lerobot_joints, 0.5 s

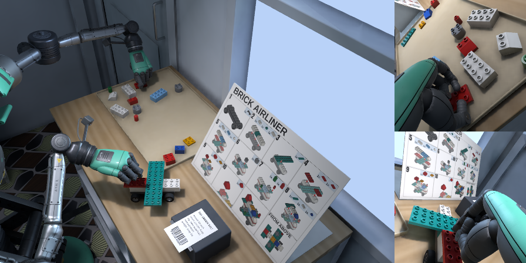R joints 52 8 -66 118 -25 -108 74, 494 40 918, 50 1 -86, 82 -30 48, 0, tips 21 44 80, 17 48 125, 6 44 75, -10 40 66, -22 39 60. L joints 79 74 -72 47 124 -91 -101, 459 573 838, -1 0 -100, -34 94 0, 7, tips 17 -31 106, 18 -63 107, 6 -44 66, -10 -40 59, -21 -39 54. Torso joints 187. Base. Camera 622 -628 1717, 4 72 -69, 100 -6 0
{"right_j1.pos": 52.3, "right_j2.pos": 8.1, "right_j3.pos": -65.6, "right_j4.pos": 117.8, "right_j5.pos": -24.7, "right_j6.pos": -108.1, "right_j7.pos": 74.2, "right_grip.pos": 0, "right_thumb_x.pos": 21.2, "right_thumb_y.pos": 44.1, "right_thumb_z.pos": 80.2, "right_index_x.pos": 17.1, "right_index_y.pos": 48.0, "right_index_z.pos": 124.6, "right_middle_x.pos": 6.1, "right_middle_y.pos": 43.6, "right_middle_z.pos": 74.7, "right_ring_x.pos": -9.8, "right_ring_y.pos": 40.0, "right_ring_z.pos": 66.4, "right_little_x.pos": -21.9, "right_little_y.pos": 38.6, "right_little_z.pos": 59.6, "left_j1.pos": 79.5, "left_j2.pos": 74.5, "left_j3.pos": -71.9, "left_j4.pos": 46.7, "left_j5.pos": 124.3, "left_j6.pos": -90.8, "left_j7.pos": -100.6, "left_grip.pos": 8, "left_thumb_x.pos": 17.0, "left_thumb_y.pos": -30.8, "left_thumb_z.pos": 106.4, "left_index_x.pos": 17.9, "left_index_y.pos": -62.5, "left_index_z.pos": 107.1, "left_middle_x.pos": 6.4, "left_middle_y.pos": -43.7, "left_middle_z.pos": 66.3, "left_ring_x.pos": -9.8, "left_ring_y.pos": -39.8, "left_ring_z.pos": 59.3, "left_little_x.pos": -21.2, "left_little_y.pos": -39.5, "left_little_z.pos": 53.6, "t1.pos": 186.8, "forward.pos": 0.0, "left.pos": 0.0, "turn_left.pos": 0.0}

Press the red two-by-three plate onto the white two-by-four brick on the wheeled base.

{"right_j1.pos": 52.4, "right_j2.pos": 8.1, "right_j3.pos": -65.6, "right_j4.pos": 117.8, "right_j5.pos": -24.7, "right_j6.pos": -108.1, "right_j7.pos": 74.2, "right_grip.pos": 0, "right_thumb_x.pos": 21.0, "right_thumb_y.pos": 44.5, "right_thumb_z.pos": 79.8, "right_index_x.pos": 16.8, "right_index_y.pos": 47.7, "right_index_z.pos": 124.7, "right_middle_x.pos": 6.0, "right_middle_y.pos": 43.6, "right_middle_z.pos": 74.6, "right_ring_x.pos": -9.8, "right_ring_y.pos": 40.0, "right_ring_z.pos": 66.3, "right_little_x.pos": -21.9, "right_little_y.pos": 38.6, "right_little_z.pos": 59.6, "left_j1.pos": 83.2, "left_j2.pos": 78.4, "left_j3.pos": -68.1, "left_j4.pos": 64.8, "left_j5.pos": 121.7, "left_j6.pos": -90.8, "left_j7.pos": -86.0, "left_grip.pos": 0, "left_thumb_x.pos": 18.0, "left_thumb_y.pos": -33.8, "left_thumb_z.pos": 104.4, "left_index_x.pos": 18.9, "left_index_y.pos": -59.5, "left_index_z.pos": 106.2, "left_middle_x.pos": 6.4, "left_middle_y.pos": -44.8, "left_middle_z.pos": 62.5, "left_ring_x.pos": -9.8, "left_ring_y.pos": -42.6, "left_ring_z.pos": 56.1, "left_little_x.pos": -21.2, "left_little_y.pos": -40.5, "left_little_z.pos": 52.2, "t1.pos": 186.9, "forward.pos": 0.0, "left.pos": 0.1, "turn_left.pos": 0.0}
